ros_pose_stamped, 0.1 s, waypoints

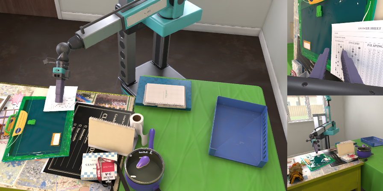R 192 -880 47, 54 -50 -68, -50 46 -73, 32. Camera 1257 -1191 1174, -53 44 -72, 62 79 2
pose: {position: {x: 0.1921, y: -0.8797, z: 0.0466}, orientation: {x: -0.364, y: 0.841, z: -0.368, w: 0.159}}
gripper: {position: 0.0318}

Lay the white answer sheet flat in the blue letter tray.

pose: {position: {x: 0.1837, y: -0.8729, z: 0.0585}, orientation: {x: -0.371, y: 0.839, z: -0.365, w: 0.162}}
gripper: {position: 0.0321}
